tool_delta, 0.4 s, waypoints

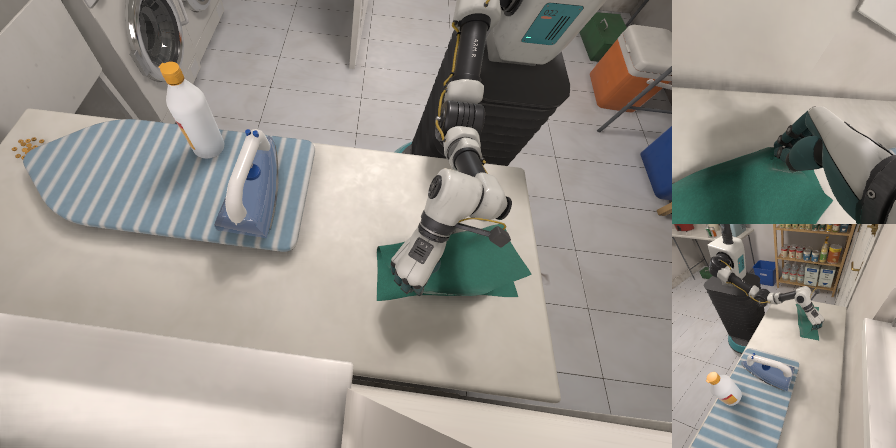R 193 656 172, 17 97 -17, -67 -2 -75, 0, tips 17 42 124, 22 52 126, 4 45 125, -12 47 122, -28 49 109. Camera 709, 3 90 44, 100 -3 0

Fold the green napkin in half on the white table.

R477507499498497505500t505540475i495472486m501490494r500501500l500500500
